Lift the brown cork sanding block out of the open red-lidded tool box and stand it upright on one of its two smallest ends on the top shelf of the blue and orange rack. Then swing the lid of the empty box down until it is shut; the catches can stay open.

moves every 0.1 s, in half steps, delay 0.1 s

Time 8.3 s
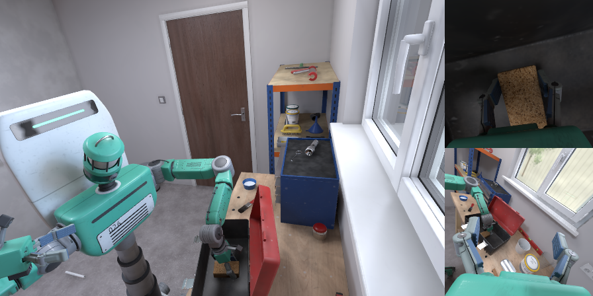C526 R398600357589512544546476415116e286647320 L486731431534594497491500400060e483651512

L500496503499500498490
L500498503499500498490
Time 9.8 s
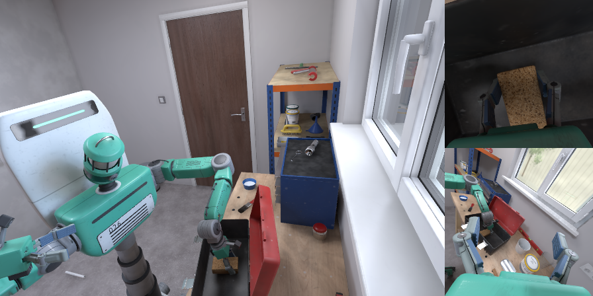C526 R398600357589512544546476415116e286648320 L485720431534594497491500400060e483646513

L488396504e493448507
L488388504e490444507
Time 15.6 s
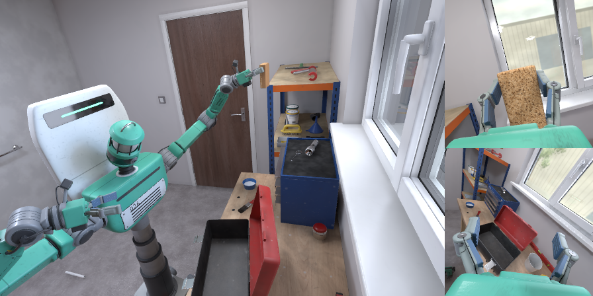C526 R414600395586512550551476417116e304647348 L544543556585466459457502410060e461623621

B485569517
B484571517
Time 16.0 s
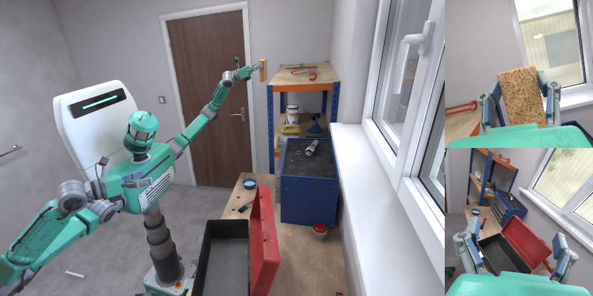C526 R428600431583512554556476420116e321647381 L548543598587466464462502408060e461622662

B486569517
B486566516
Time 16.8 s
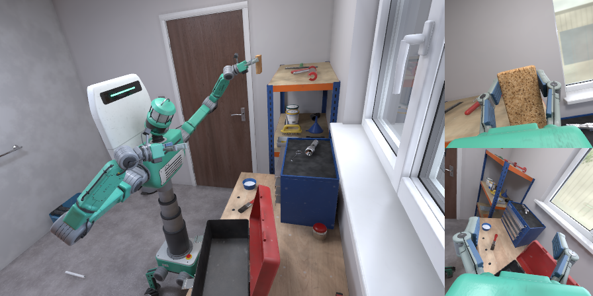C526 R444600484579513561562476425116e341648425 L551544661589466470469502405060e459622716

B496520505
B498511503
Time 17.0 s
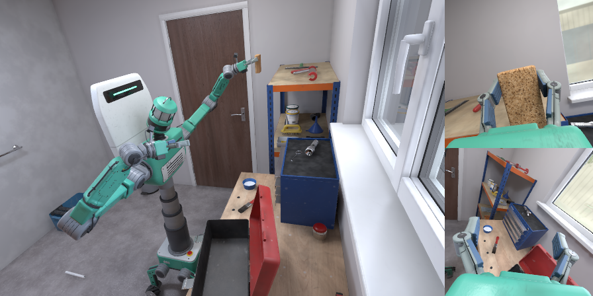C526 R445600489578512561562476426116e342649429 L550543667590466471470502405060e458622721

hold
hold
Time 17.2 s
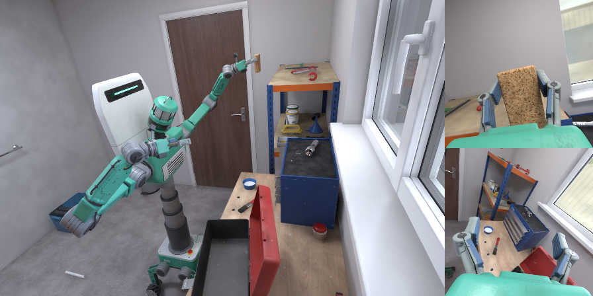C526 R445600490578512561562476426116e343649430 L550543668590466471470502405060e458621722

hold
hold
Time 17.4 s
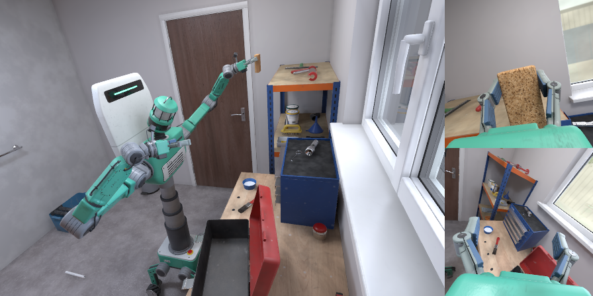C526 R445600488578512561562476426116e343649430 L550543666590466471470503405060e458621722

hold
hold
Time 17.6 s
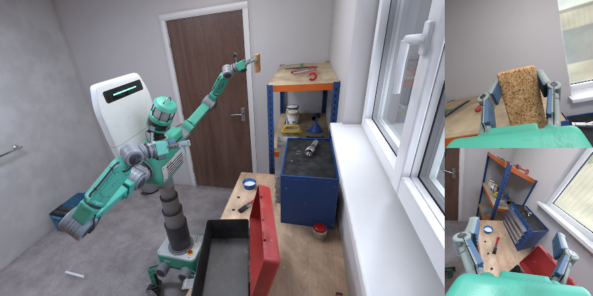C526 R445600488578512561562476426116e343648430 L550543666590466471470503405060e458622722

hold
hold
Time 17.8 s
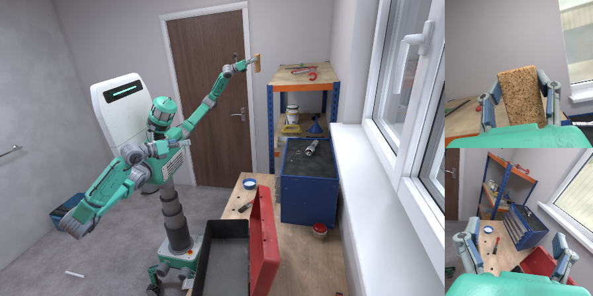C526 R445600489578512561562476426116e343648430 L550543667590466471470502405060e458622722

hold
hold
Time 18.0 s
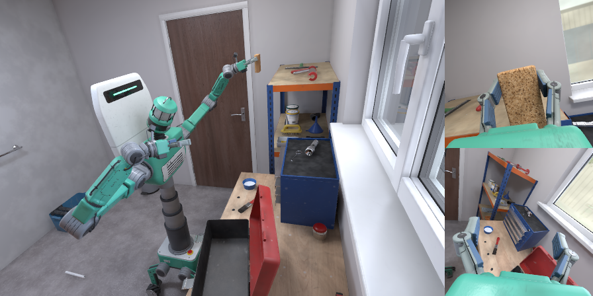C526 R445600489578512561562476426116e343648430 L550543667590466471470502405060e458622723

L513502494
L534508489
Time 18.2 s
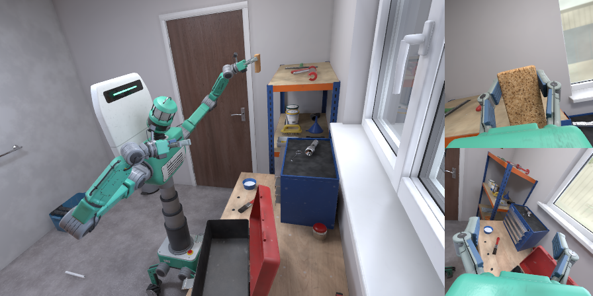C526 R445600489578512561562476426116e343648430 L551543667590466471470502405060e458622722

L554514484
L568516479
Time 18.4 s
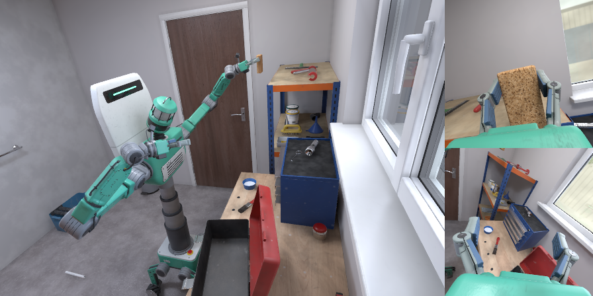C526 R445600489578512561562476426116e343648430 L555545666590466471470502405060e459622721

L582522474
L590526471e547496449
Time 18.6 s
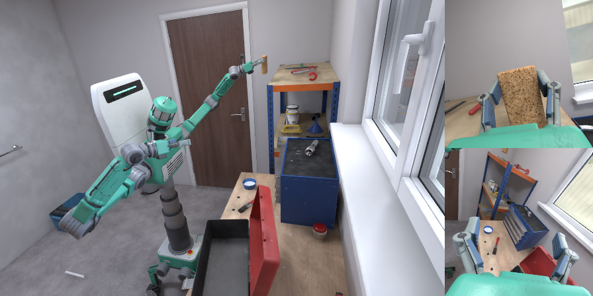C526 R445600489578512561562476426116e343648430 L563547663590466471470502405060e462621718

L588532472e547504449
L576536476e542508456
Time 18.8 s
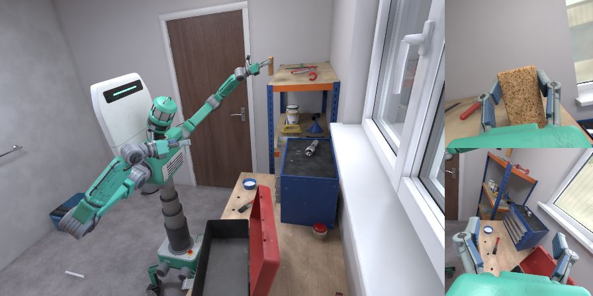C526 R445600489578512561562476426116e343648430 L573550660590466471470502405060e466620713

L550540484
L527542493
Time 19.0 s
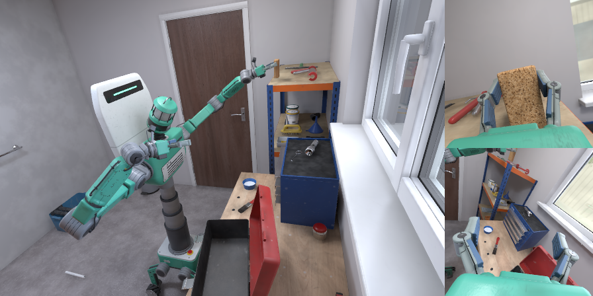C526 R445600489578512561562476426116e343648430 L582556657590466471470502405060e472622708

L509538499
L501530502
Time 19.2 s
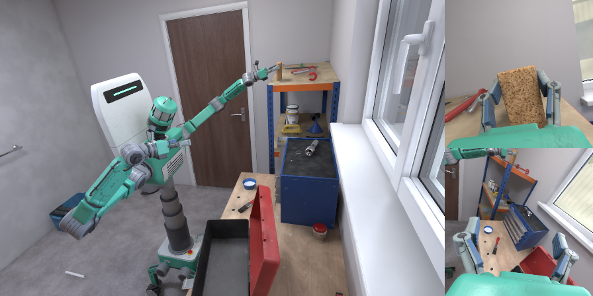C526 R445600489578512561562476426116e343648430 L583560657590466471470502404060e473624709

L498516501
hold
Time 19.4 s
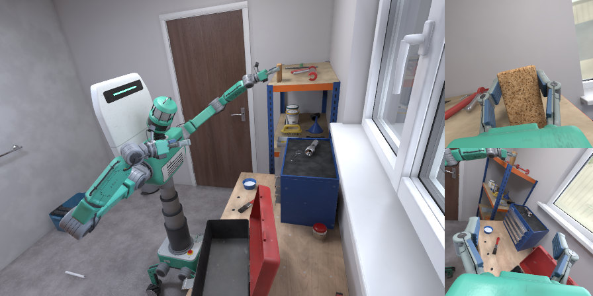C526 R444600489578512561562476426116e343648430 L583561657589465471470502405060e473626709

hold
hold
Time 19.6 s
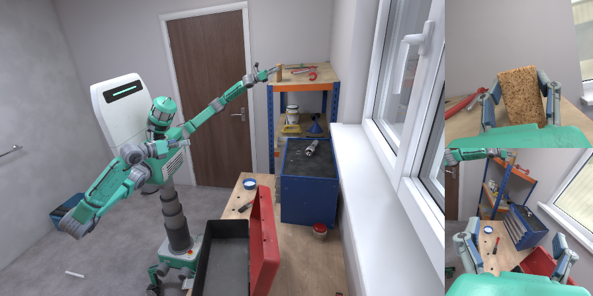C526 R444600489578512561562476426116e343648430 L583561657589465471470502405060e473625709

L503506500
L503500500500500503535
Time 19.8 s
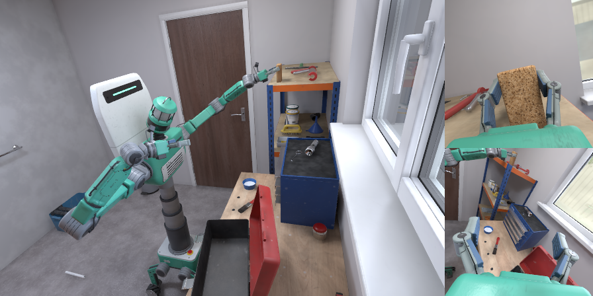C526 R445600489578512561562476426116e343648430 L583561657589465471470502405060e473625709

L501498502
hold
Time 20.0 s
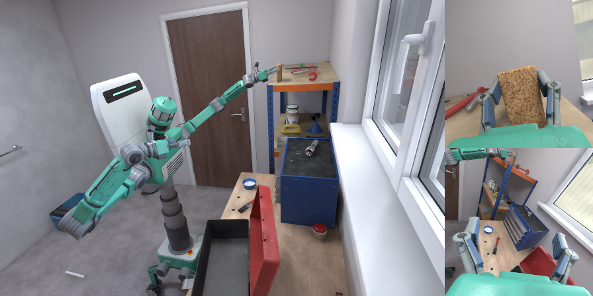C526 R445600489578512561562476426116e343648430 L583561657590466471470502405060e473625708

L498498504500500500500
hold
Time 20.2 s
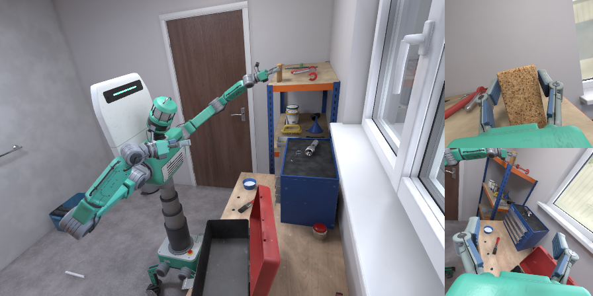C526 R445600489578512561562476426116e343648430 L584561657590466471470502405090e473625709

hold
hold
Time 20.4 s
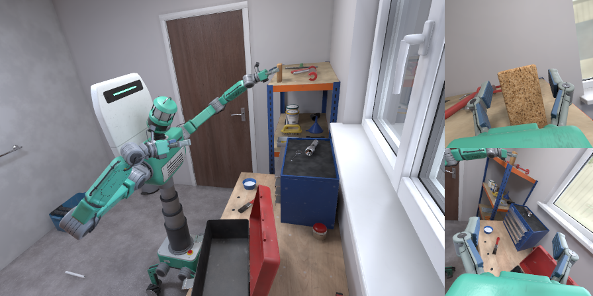C526 R445600489578512561562476426116e343648430 L583561657590466471470502405095e473625709

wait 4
L497496502
hold
hold
hold
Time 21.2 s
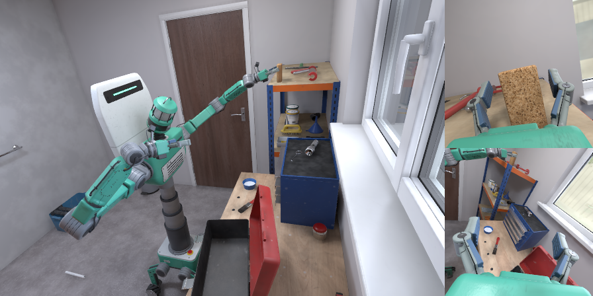C526 R445600489578512561562476426116e343648430 L583561657590466471470502405095e473625709

R502500496494496499500 L485496506
R508506487488494496500 L469494512
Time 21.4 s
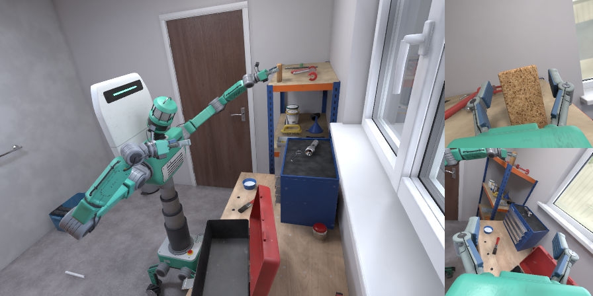C526 R445600489577513562563475427116e343648430 L583561657590466471470502405095e473625709

R515510480481490494500 L449490519
R522512475477488495480 L438488519
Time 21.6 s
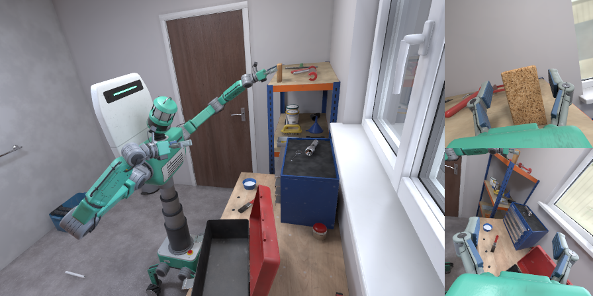C526 R447601486576515564565469430116e344647430 L578560659590466471470502405095e470625713

R526514472471484494500 L424488524e468516542
R529516468468484493500 L415490528e462518547
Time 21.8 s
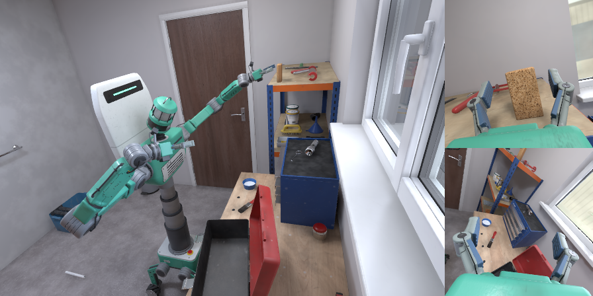C526 R450603483573520566568461438116e346645430 L571559661590466471470502405095e467627717

R530518466465482493500 L407492531e457522550
R529516468465482493500 L405492533e457524547
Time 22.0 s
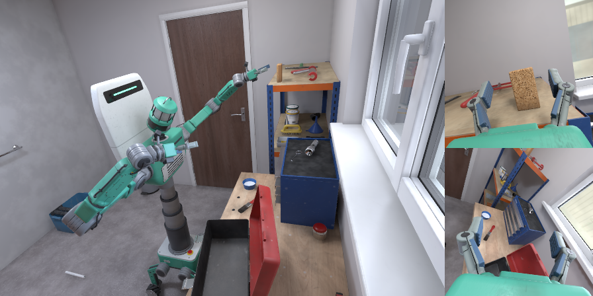C526 R453605479569526568570452447096e349642430 L561558664590466472470502404095e462629723

R530514469464482491500 L413494530
R528514470464482491500 L427496525
